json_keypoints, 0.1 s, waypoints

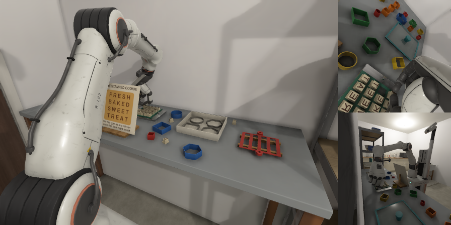R 697 284 849, 15 -19 -97, 5 98 -18, 0, tips 24 51 155, 26 81 157, 9 64 89, -14 60 79, -31 59 72. Base. Camera -25 -268 1189, 81 44 -39, 47 -88 -2
{"arm": {"points": [679.1, 306.1, 965.8, 696.9, 273.9, 851.2, 697.9, 293.5, 847.6], "thumb": [24.4, 51.4, 154.5], "index": [25.7, 80.7, 156.9], "middle": [9.2, 64.1, 89.0], "ring": [-14.0, 60.3, 79.3], "little": [-31.0, 59.3, 71.9]}, "base": [0.0, 0.0, 0.000]}

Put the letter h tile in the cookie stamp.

{"arm": {"points": [678.7, 306.7, 965.4, 696.7, 274.6, 850.7, 697.7, 294.2, 847.1], "thumb": [25.4, 59.0, 151.2], "index": [26.8, 73.6, 153.4], "middle": [9.3, 64.1, 88.9], "ring": [-14.2, 60.7, 79.0], "little": [-30.4, 59.3, 71.9]}, "base": [-0.4, 0.1, 0.000]}
